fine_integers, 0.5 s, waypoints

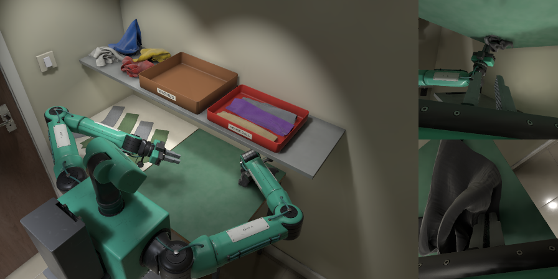R 721 -190 796, 32 -14 -94, -41 -91 0, 5. L 479 111 956, 56 -72 -41, 79 62 0, 22. Base. Camera -263 -590 1960, 61 44 -66, 60 -80 3
72122,-19016,79589,29574,-6403,5267,542,47904,11148,95634,8926,18327,-5794,2238,0,0,0

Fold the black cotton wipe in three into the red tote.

72158,-18985,79858,29639,-6425,5189,0,47941,11134,95612,8931,18334,-5789,2238,-6,-2,-1
